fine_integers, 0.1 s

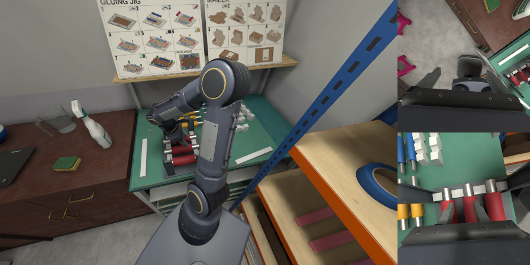R 291 -387 97, -30 -33 -90, -65 76 -6, 47. L 458 146 391, 0 0 -100, 0 -100 0, 110. Base. Head -58 49. Camera 14 -66 639, 35 -56 -75, -85 -53 0
29105,-38672,9666,9204,-25564,2962,4718,45831,14607,39127,-31413,-1,41,11000,0,0,0,-10107,8536

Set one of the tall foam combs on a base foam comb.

27561,-43596,10026,7723,-26648,3512,3975,45816,14584,39144,-31412,0,16,11000,2,6,4,-10085,8518
